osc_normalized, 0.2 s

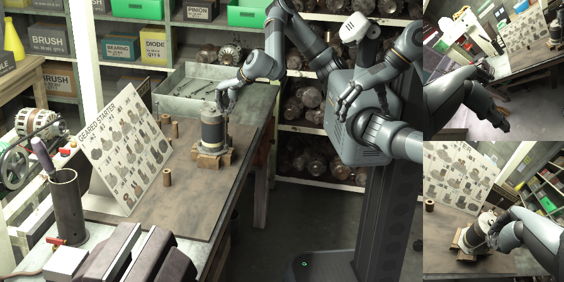R 492 -75 1025, 4 -2 -100, 76 -65 4, 5, tips 16 36 123, 24 57 125, 6 57 124, -13 42 56. L 207 421 1249, 0 1 -100, -100 0 0, 96, tips 17 13 122, 29 -106 123, 6 -107 125, -18 -107 121. Base. Camera 675 1584 1848, -7 -87 -49, -100 8 -1

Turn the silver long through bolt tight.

[0.000, 0.004, -0.004, 0.001, 0.006, -0.608, 1.00, 0.000, 0.000, 0.000, 0.000, 0.000, 0.000, 0.000, 0.000, 0.000, 0.000, 0.000, 0.000, 0.000, 0.000, 0.000, 0.000, 0.000, 0.000, -1.00, 0.000, 0.000, 0.000, 0.000, 0.000, 0.000, 0.000, 0.000, 0.000, 0.000, 0.000, 0.000, 0.000, 0.000, 0.000]
